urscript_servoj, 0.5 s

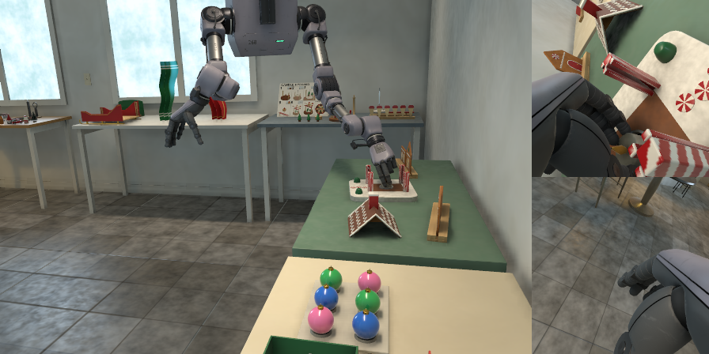R joints 40 5 57 -28 -106 119, 572 -423 1040, 17 -1 -99, -57 -82 -9, 96, tips 15 -12 123, 26 105 124, 5 106 125, -16 106 122, -40 102 103. L joints 26 -2 46 -2 -28 -28, 630 272 843, 18 29 -94, -92 39 -5, 31, tips 14 -20 125, 22 -67 126, 5 -64 123, -12 -43 56, -28 -40 51. Torso joints 703. Base. Camera 2006 -517 1299, -94 23 -26, 26 97 -5
servoj([0.6937, 0.0933, 0.9866, -0.4904, -1.8486, 2.0742]) # right
rq_move(0) # right
set_thumb([0.015, -0.012, 0.123]) # right
set_index([0.026, 0.105, 0.124]) # right
set_middle([0.005, 0.106, 0.125]) # right
set_ring([-0.016, 0.106, 0.122]) # right
set_little([-0.040, 0.102, 0.103]) # right
servoj([0.4576, -0.0273, 0.7966, -0.0408, -0.4902, -0.4819]) # left
rq_move(173) # left
set_thumb([0.014, -0.020, 0.125]) # left
set_index([0.022, -0.067, 0.126]) # left
set_middle([0.005, -0.064, 0.123]) # left
set_ring([-0.012, -0.043, 0.056]) # left
set_little([-0.028, -0.040, 0.051]) # left
set_torso([0.703])
set_base([0.000, 0.000, 0.0000])

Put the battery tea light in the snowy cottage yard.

servoj([0.4609, -0.0264, 0.7824, -0.0364, -0.4906, -0.4832]) # left
rq_move(130) # left
set_thumb([0.015, -0.012, 0.124]) # left
set_index([0.023, -0.078, 0.126]) # left
set_middle([0.005, -0.079, 0.125]) # left
set_ring([-0.012, -0.041, 0.060]) # left
set_little([-0.028, -0.039, 0.055]) # left
